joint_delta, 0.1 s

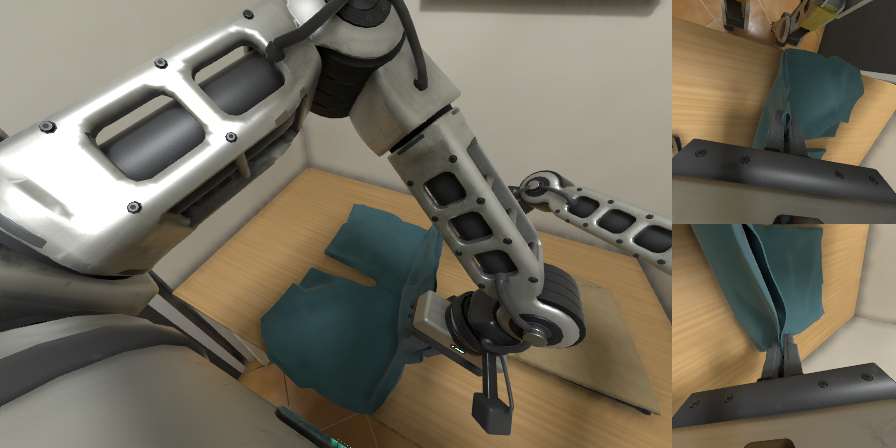R joints 77 24 -91 63 -71 49 -149, 589 -35 152, 17 59 -79, 0 80 60, 3. L joints 111 -14 -122 102 -65 68 100, 267 -30 154, -7 30 -95, 1 95 30, 4. Torso joints 482. Base. Head 26 46. Camera 113 35 557, 63 30 -72, 43 -90 0

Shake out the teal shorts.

R484504485475489505475497 L408485512445426520521502 B500500500
